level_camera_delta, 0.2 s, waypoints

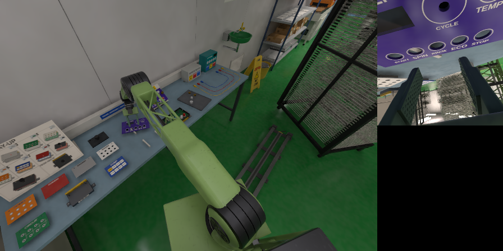R -435 878 769, 21 71 -67, 95 1 31, 57. Base. Camera 934, 0 75 66, 100 0 0

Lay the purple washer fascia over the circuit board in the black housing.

R501509500500500500500 B500500500
